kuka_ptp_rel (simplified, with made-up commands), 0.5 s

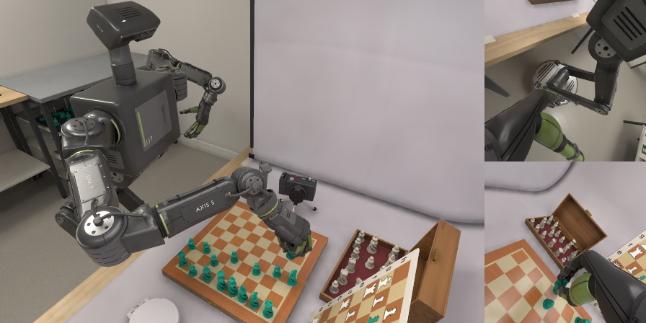R joints 75 44 -72 94 54 -70 46, 588 -202 862, 1 0 -100, 100 8 1, 8, tips 15 34 124, 24 56 126, 7 59 125, -10 42 59, -22 40 54. L joints 85 137 -107 137 111 -98 -20, -15 347 855, -85 -20 -48, -49 63 60, 96, tips 15 12 123, 21 -106 124, 4 -106 125, -13 -107 122, -28 -104 102. Torso joints 319. Base. Camera 659 -722 1453, -30 78 -55, 94 34 -1

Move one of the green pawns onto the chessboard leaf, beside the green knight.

R: PTP_REL {A1 -1.56, A2 -1.74, A3 -3.03, A4 -2.00, A5 -1.60, A6 4.17, A7 -0.21}
R: GRIP(0.0)
R: SET_index({index_x -0.1, index_y -1.2, index_z -0.7})
R: SET_middle({middle_x -0.4, middle_y -1.2, middle_z -1.4})
R: SET_ring({ring_x 0.1, ring_y 0.3, ring_z -1.4})
R: SET_little({little_x 0.8, little_y 1.0, little_z -0.9})
L: PTP_REL {A1 -0.01, A2 0.02, A3 0.09, A4 -0.02, A5 0.08, A6 -0.07, A7 -0.01}
